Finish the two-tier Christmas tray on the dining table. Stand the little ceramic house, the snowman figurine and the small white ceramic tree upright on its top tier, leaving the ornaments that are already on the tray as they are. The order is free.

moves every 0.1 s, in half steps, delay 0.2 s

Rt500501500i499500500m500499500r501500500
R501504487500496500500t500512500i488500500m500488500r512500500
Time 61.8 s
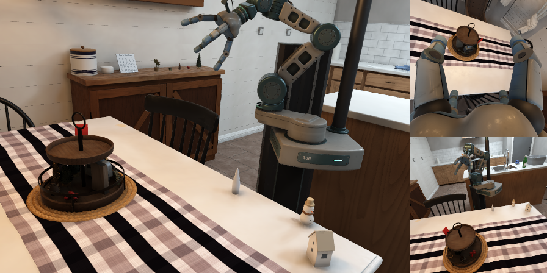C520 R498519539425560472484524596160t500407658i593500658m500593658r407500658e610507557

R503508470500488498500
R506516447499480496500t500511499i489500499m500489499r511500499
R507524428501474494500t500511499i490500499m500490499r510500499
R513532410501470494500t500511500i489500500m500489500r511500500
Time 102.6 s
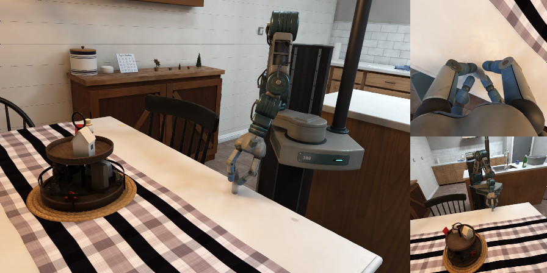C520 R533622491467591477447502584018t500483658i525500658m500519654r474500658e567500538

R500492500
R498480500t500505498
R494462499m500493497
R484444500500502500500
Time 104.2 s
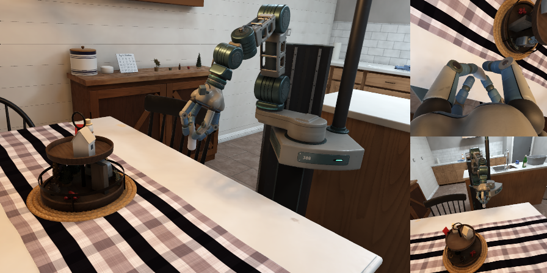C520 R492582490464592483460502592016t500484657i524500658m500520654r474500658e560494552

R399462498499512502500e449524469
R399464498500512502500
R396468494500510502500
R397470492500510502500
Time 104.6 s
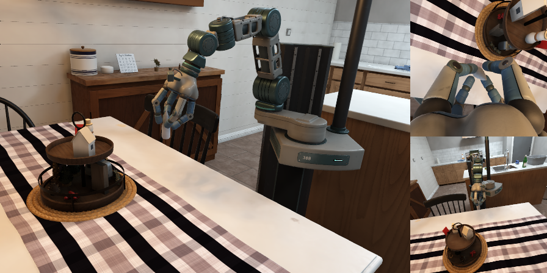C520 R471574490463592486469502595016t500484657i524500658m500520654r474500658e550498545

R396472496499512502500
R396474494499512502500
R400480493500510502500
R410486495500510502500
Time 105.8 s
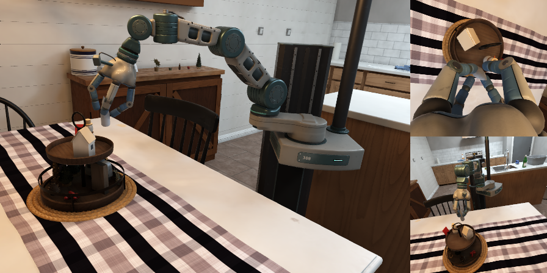C520 R427566487461592492483502599016t500484657i524500658m500519654r474500658e517515522

hold
R492514500
R483530498e485522499
R479546497e482528500
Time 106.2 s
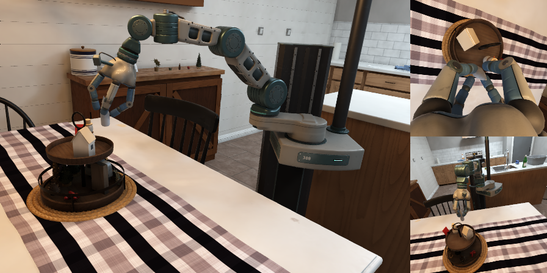C520 R427567488461592492483502599016t500484657i524500658m500519654r474500658e518514523

R481554496
R487554497
R494550499
R498538500
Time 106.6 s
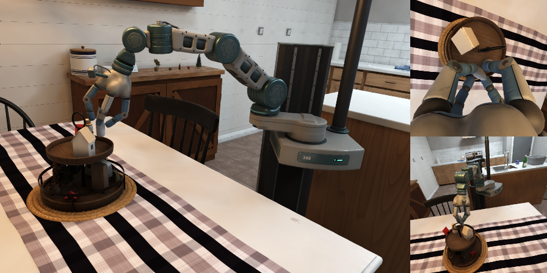C520 R423576487461592492483502599016t500484657i524500658m500519654r474500658e514519522

R500528500
R500518498
R500512500
R500506500
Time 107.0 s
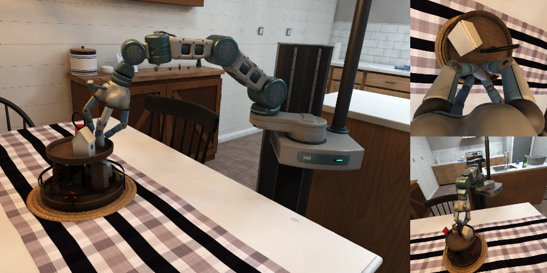C520 R422584487461592492484502599016t500484657i524500658m500519654r474500658e513522523

R500504500
hold
hold
Rt500504498m500495498
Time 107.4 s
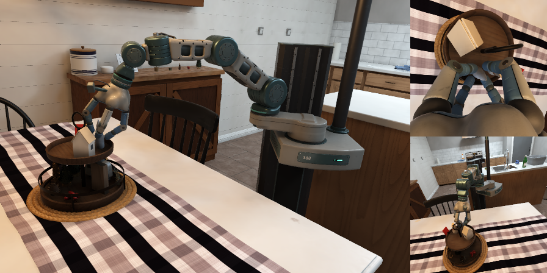C520 R422585487460591492484502599016t500484657i524500658m500519654r474500658e513522523

Rt500501499m500498499
Rt500499500i501500500m500501500r499500500
Rt500497500i504500500m500503500r496500500
Rt500495500i506500500m500505500r494500500
Rt500483500i508500500m500514502r492500500
Rt500486500i504500500m500515503r497500500
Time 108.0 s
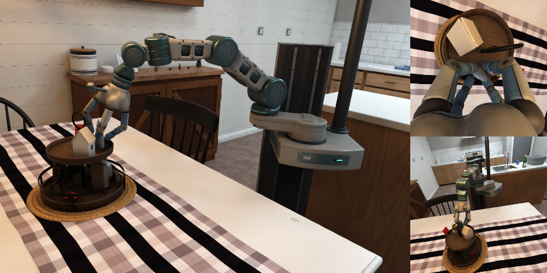C520 R422585487461592492484502599021t500482657i526500658m500522654r472500658e513522523

Rt500491500m500510502
R500498500t500499500m500501501r502500500
R500490500m500496501
R500480500m500496501r501500500
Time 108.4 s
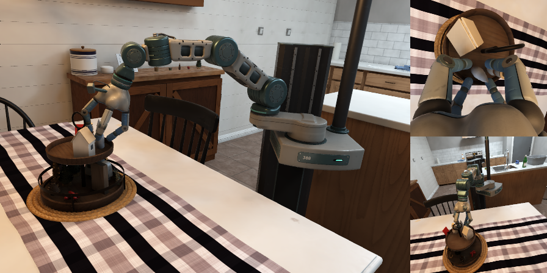C520 R422586487461592492483502599048t500468657i532500658m500535657r467500658e513522523

R502466501
R507452502
R513436503
R524424505
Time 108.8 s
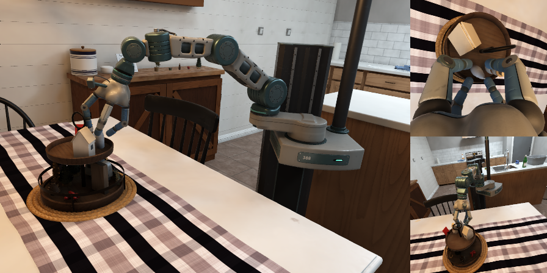C520 R422580487461591492483502599043t500469657i532500658m500531658r469500658e513521523

R547420509e539460515
R570424516e557450530
R590438522e574442542
R598456522e582444548
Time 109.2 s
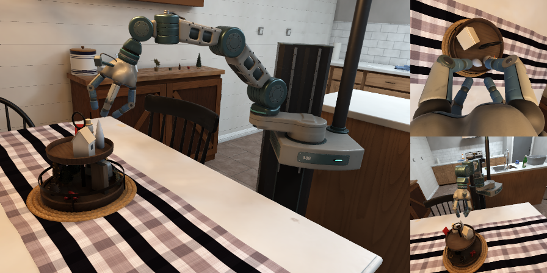C520 R429565488460591491483502599043t500469657i532500658m500531658r469500658e518514524

R595472520
R583480519
R563488514
R546492510
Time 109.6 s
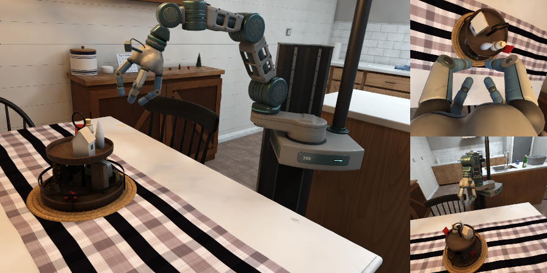C520 R449556493460591491483502599043t500469657i532500658m500531658r469500658e534503534

R528496506
R515498503
R506500501
hold
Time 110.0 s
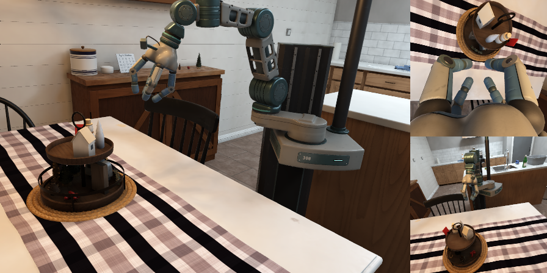C520 R457554495460591491483502599043t500469657i532500658m500531658r469500658e542499539

R502500500
hold
hold
hold
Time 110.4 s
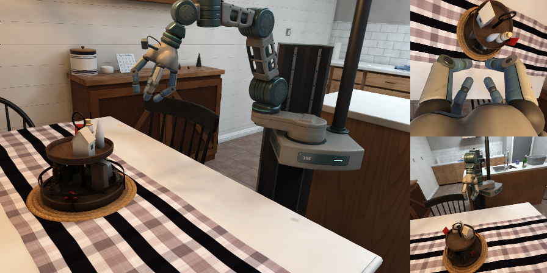C520 R458554495460591492483502599043t500469657i532500658m500531658r469500658e543498539

hold
hold
hold
hold
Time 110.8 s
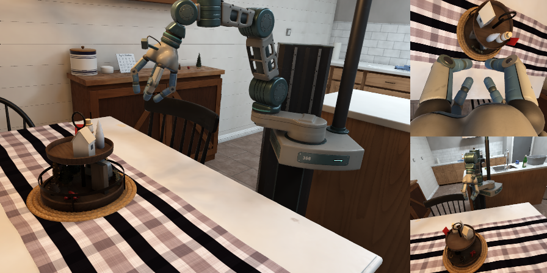C520 R458554495461592492483502599043t500469657i532500658m500531658r469500658e543498539

done
